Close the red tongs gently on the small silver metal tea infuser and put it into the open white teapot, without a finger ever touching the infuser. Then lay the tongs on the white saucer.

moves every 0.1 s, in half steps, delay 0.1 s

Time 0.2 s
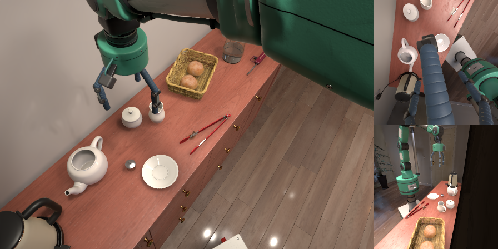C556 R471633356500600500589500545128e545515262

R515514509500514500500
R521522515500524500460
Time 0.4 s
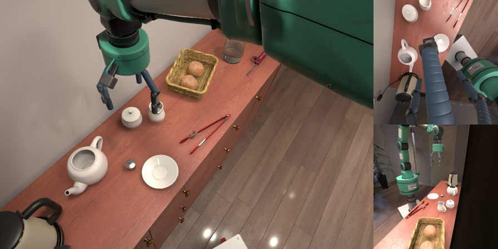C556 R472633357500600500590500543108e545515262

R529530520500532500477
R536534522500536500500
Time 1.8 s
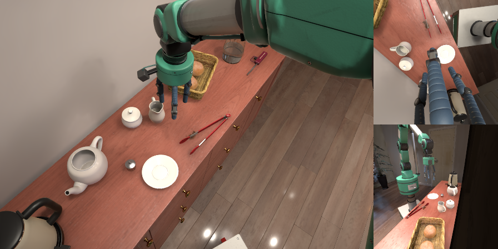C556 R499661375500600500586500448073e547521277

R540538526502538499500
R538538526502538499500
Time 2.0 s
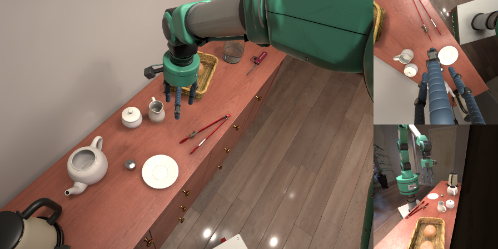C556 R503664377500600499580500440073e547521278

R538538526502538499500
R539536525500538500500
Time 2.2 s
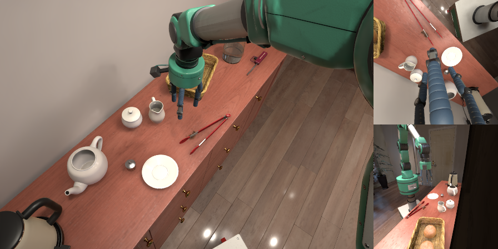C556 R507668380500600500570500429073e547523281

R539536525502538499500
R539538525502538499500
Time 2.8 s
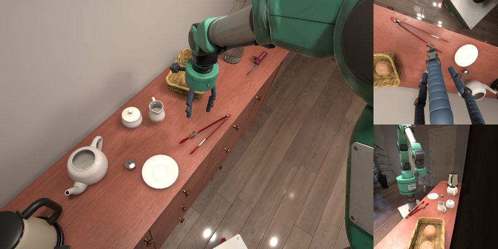C556 R519680388499600499535499406073e549527291

R539536525502540499500
R539538525502538499500
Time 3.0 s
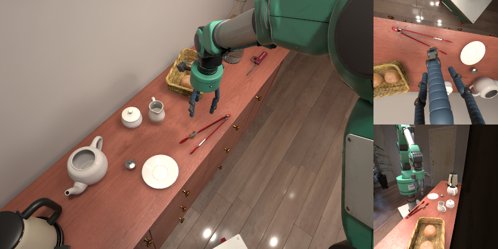C556 R523684391500600500520500402073e550529295

R538540526502538499500
R538540526500538500500
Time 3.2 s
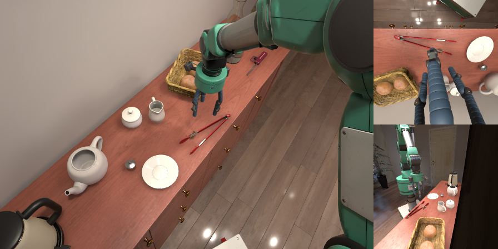C556 R528689394500600500503500400073e551532300

R537546524500536500500
R537558524502534499500
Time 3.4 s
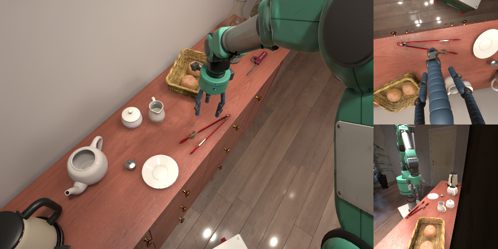C556 R531692396499600499492499400073e552533302

R534570521502532499500
R533582519502530499500
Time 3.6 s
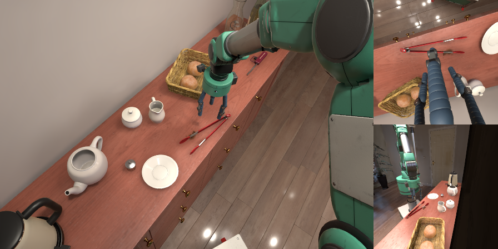C556 R535699399500600500480500402073e553536307

R529582520502526499500
R522576517502524499500
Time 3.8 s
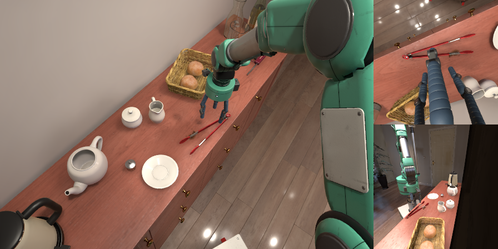C556 R539708401500600500470499405073e554541312

R519558512500518500500
R513540506500512500500
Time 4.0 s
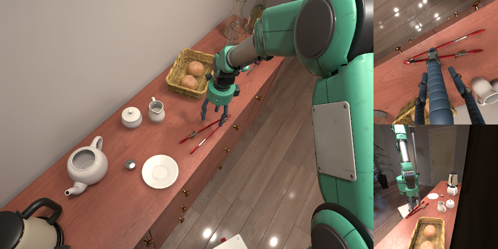C556 R541717403500600499461499408073e554547320

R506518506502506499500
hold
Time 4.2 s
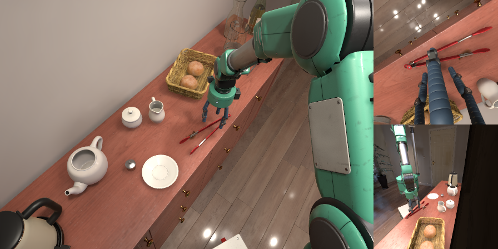C556 R542719403500600499458499409073e555548321

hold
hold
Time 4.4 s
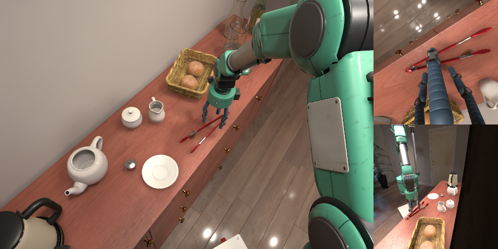C556 R542720404500600499458500409073e554549321

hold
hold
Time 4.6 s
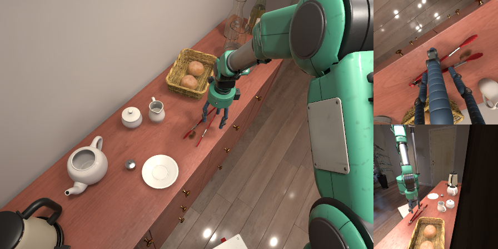C556 R542719403500600500458500409073e554548321

R497500507500496500500
R495500518500492500500
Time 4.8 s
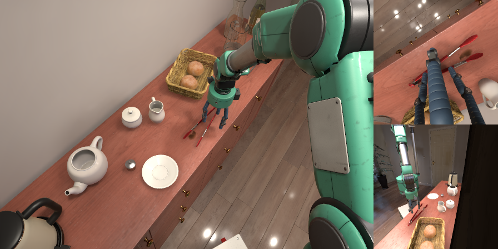C556 R542719403500600500459500409073e554548321

R493500533500484500500
R489498547500476500500
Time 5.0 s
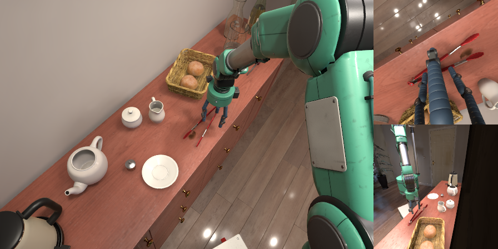C556 R541720406500600499462500407073e554549322

R488498555500474500500
R489500550500476500500
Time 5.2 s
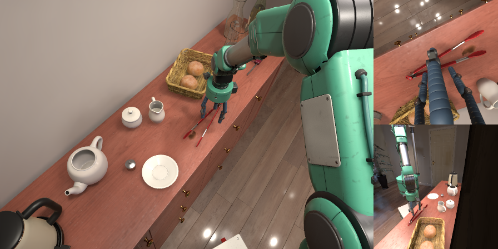C556 R540719411500600499471499404073e553551325

R492500536501482502500
R495498522503488501500
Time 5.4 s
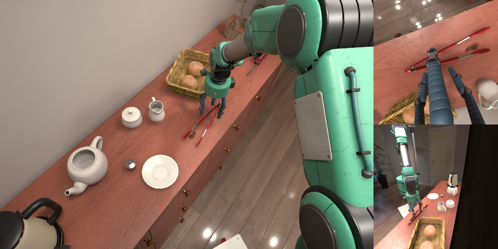C556 R539719416500600499479499402073e553554328

hold
hold
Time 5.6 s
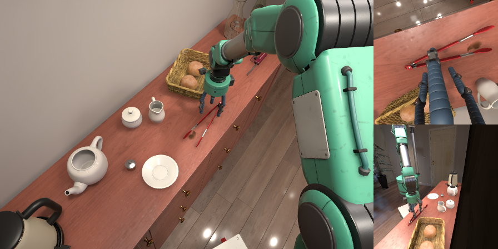C556 R539719418500600500483500402073e553555329

R500500500500500500500
hold
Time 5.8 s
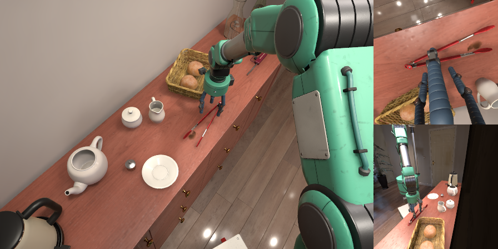C556 R539719418500600500483500402073e553555329

R500502500
R502510499
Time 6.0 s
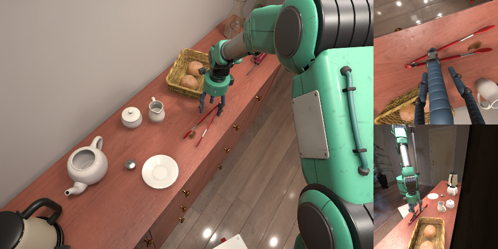C556 R539719418500600500483500401073e552555329

R501520497
R499532498
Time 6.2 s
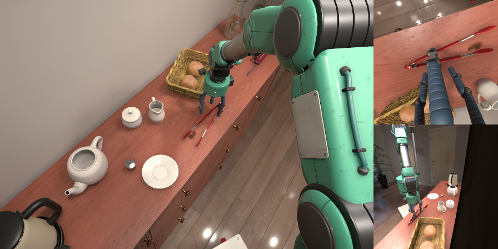C556 R539721418500600500483500401073e552555329

R499540498
R500536500
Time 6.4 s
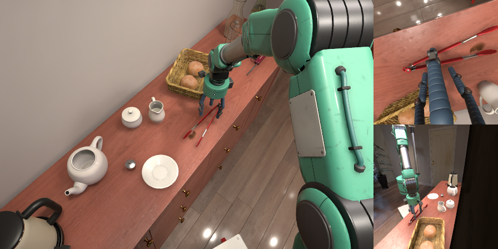C556 R539726418500600500483500401073e552558332

R502526499
hold
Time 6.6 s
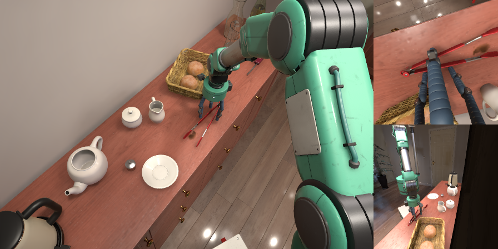C556 R539728418500600500483500401073e552560332

R500502500
hold
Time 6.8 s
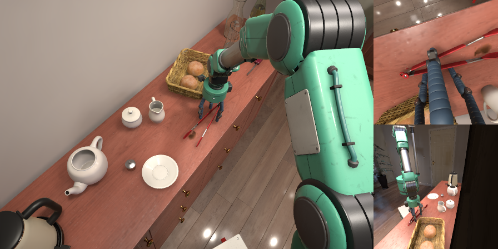C556 R539729418500600500483500402073e552560333

R500500500500500500460
R500500500500500500460
R500498500500500500460
R500498500
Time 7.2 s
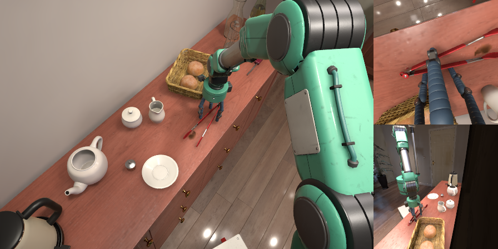C556 R539729418500600500483500401073e552560333

R500498500500500500460
R500500500500500500464
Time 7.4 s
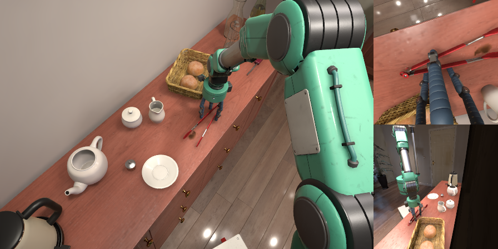C556 R539729418500600500483500401052e552560333

hold
hold
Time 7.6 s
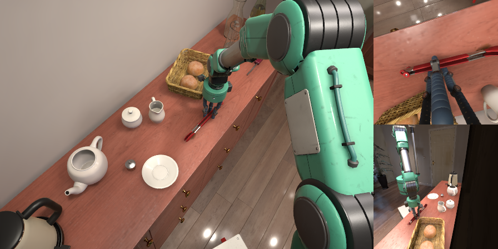C556 R539729418500600500483500401023e552560333

hold
R500498500500500500493
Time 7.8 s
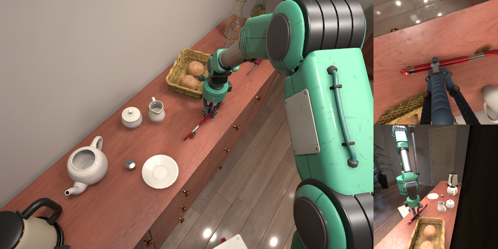C556 R539729418500600500483500401022e552560333

R500498500500500500504
hold
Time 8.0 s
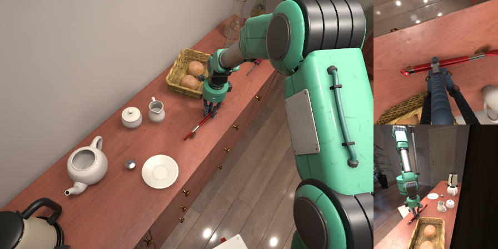C556 R539729418500600500483500402021e552560333

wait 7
R502488499
R502474499
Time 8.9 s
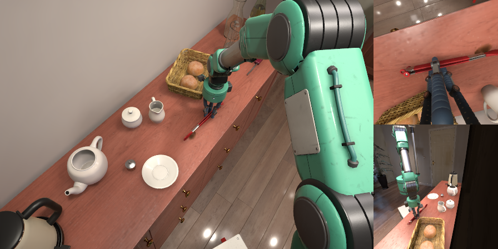C556 R539729418500600500483500401021e552560333

R500450500
R497436499
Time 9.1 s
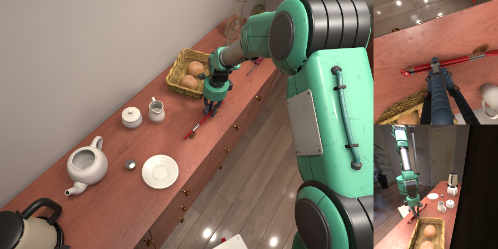C556 R539724418500600500483500401021e552557331

R489430502499496503500
R481434503502490506500
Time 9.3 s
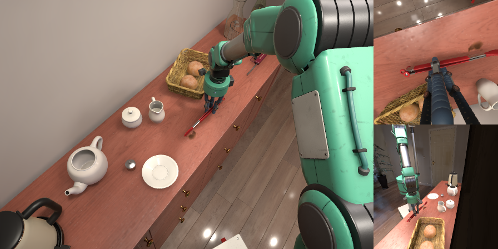C556 R538718418500600500483500401021e552555329

R465450505503482512500
R452464507505476516500
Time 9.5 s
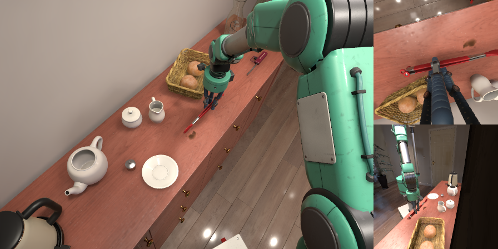C556 R536712419498600502488501401021e553552326

R442478509506472517500
R435482506508470521500
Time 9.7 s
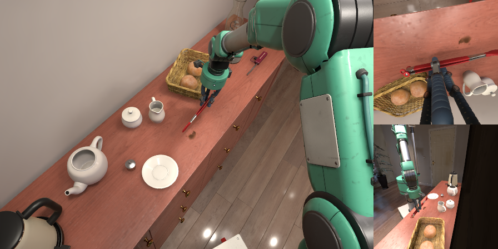C556 R530709419492600503497503400021e552550324

R433480502511468521500
R432476501511468521500
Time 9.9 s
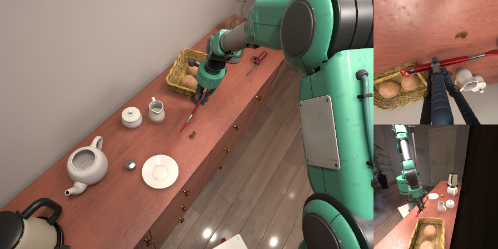C556 R522707420483598506511508401021e551549322

R430474497510468520500
R430472495513468520500
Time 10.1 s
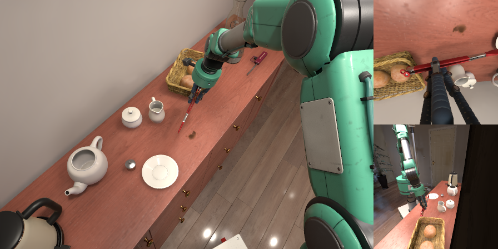C556 R514704420475597507522512403021e551548320

R433468491513468520500
R435466487513468520500
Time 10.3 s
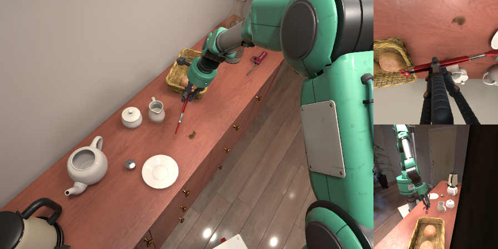C556 R509702419470595508529517406021e550547319

R435464484513470520500
R437464479516470521500
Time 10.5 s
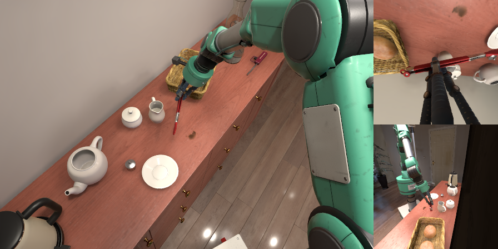C556 R502698418463592509538524411021e550546317

R439462475516470521500
R441462471516470521500
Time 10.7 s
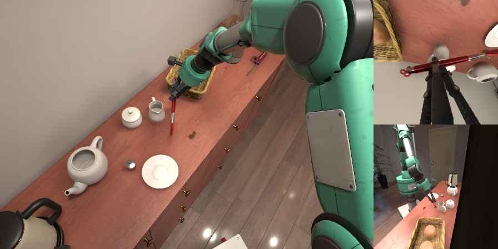C556 R495695415455589510546532417021e549545315

R445462469516470521500
R447460465517470520500
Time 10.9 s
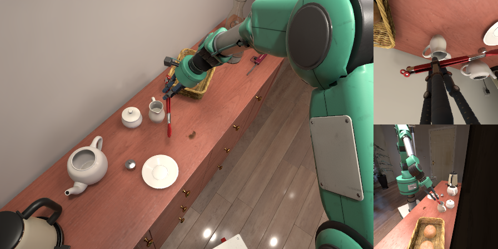C556 R489691412448585510552540424021e549544312

R450458463518472522500
R454458458518474522500
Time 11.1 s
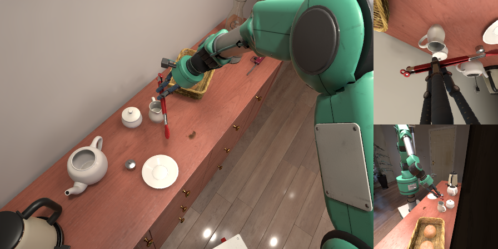C556 R484687409442581510556549433021e549543309

R459456457520474520500e508486471
R462454455520474520500e506484472
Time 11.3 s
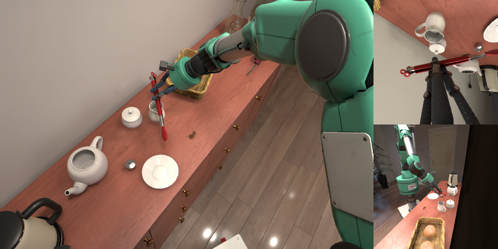C556 R478681403434574510558560445021e550541304

R466454450521474522500
R470458448523476521500
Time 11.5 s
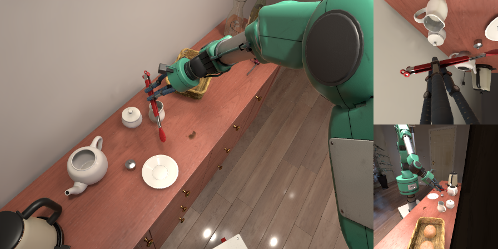C556 R475678400429570509559566453021e550539302

R475462445524476523500
R479470445524478523500
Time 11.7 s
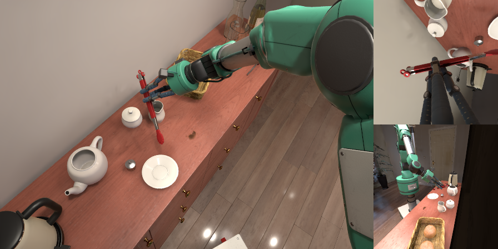C556 R471672392422562509556576467021e552538296

R485480446524478523500
R487488442526480522500
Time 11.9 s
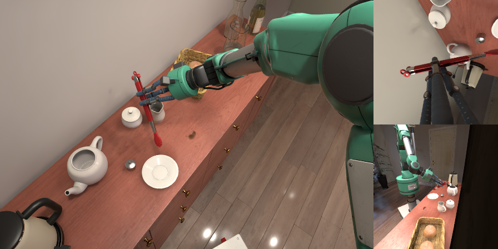C556 R470670389418556509553581476021e552538295

R490498440526482522500
R496502438526482522500
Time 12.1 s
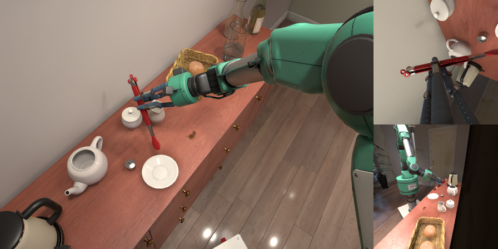C556 R469670382413549508548587487021e553539292

R501504438526484522500
R504506438527486523500
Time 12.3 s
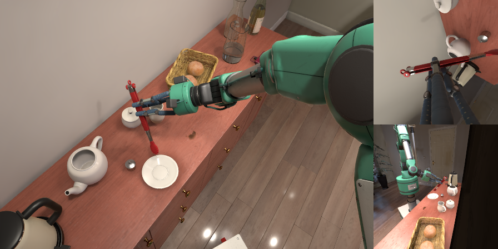C556 R468670376409541507541591499021e554541291

R505510437528486522500
R507514436528488522500
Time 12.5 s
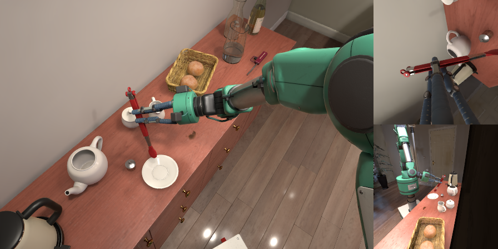C556 R469671368405531506532594513021e555544290

R509520435528490522500
R511522436529490524500
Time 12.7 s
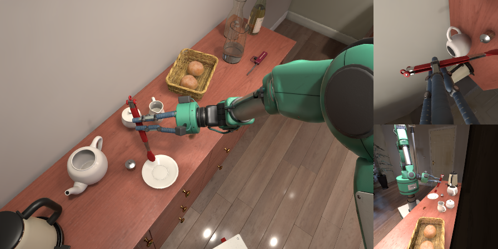C556 R470672362403525506525594521021e555546290

R511524443527492521500
R511522450523494518500
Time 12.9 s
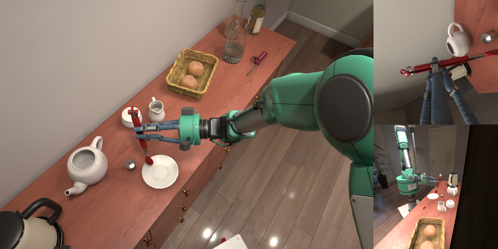C556 R471675356401516505517593532021e556550291

R510516463516496514500
R507512477510498508500
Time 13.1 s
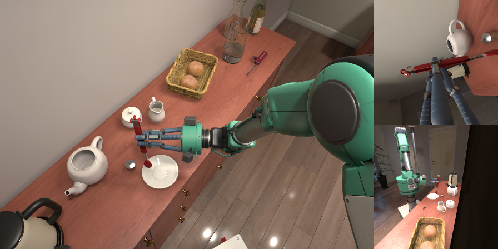C556 R472677351401510505511591540021e556554293

R502506489
R500502496503498501524
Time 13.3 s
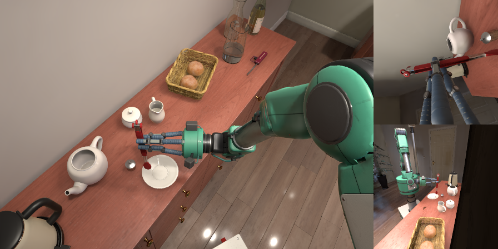C556 R473678349400507504508590543021e556556294

R500500500500498500500
hold
